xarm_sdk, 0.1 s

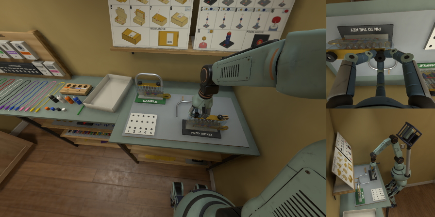R 394 70 178, 1 0 -100, 54 84 0, 19, tips 0 -19 146, 15 7 145, -15 9 145. Base. Camera 47 217 665, 60 6 -80, 10 -100 0
arm.set_servo_cartesian([394.5, 69.7, 177.6, 179.8, 0.6, 147.2])
arm.set_gripper_position(115)
arm.move_thumb(0.0, -19.1, 145.5)
arm.move_index(14.9, 7.4, 145.1)
arm.move_middle(-14.9, 8.5, 145.3)
base.move(0.0, 0.0, 0.0)

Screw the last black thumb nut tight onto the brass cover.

arm.set_servo_cartesian([394.5, 69.7, 177.5, 179.7, 0.4, 118.4])
arm.set_gripper_position(29)
arm.move_thumb(0.0, 1.4, 134.6)
arm.move_index(-6.5, -8.0, 129.8)
arm.move_middle(7.1, -6.6, 130.3)
base.move(0.0, 0.1, 0.0)
